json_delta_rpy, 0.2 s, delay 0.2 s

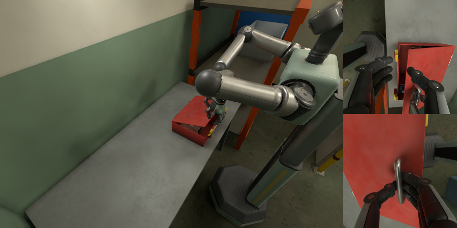R 471 -4 233, -2 0 -100, -100 0 2, 0, tips 0 -9 144, 23 4 147, 0 4 146, -23 5 146. L 386 157 286, 10 0 -100, 99 -3 10, 32, tips 0 25 145, 23 -24 146, 0 -24 147, -23 -24 147. Base. Camera 187 904 1016, 42 -60 -69, -82 -57 -1

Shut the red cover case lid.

{"right": {"position": {"x": -4.4, "y": 0.4, "z": -10.4}, "rotation": {"roll": 0.1, "pitch": -1.3, "yaw": 0.4}}, "left": {"position": {"x": -1.2, "y": 1.1, "z": -12.6}, "rotation": {"roll": -0.1, "pitch": 0.9, "yaw": 0.0}}}
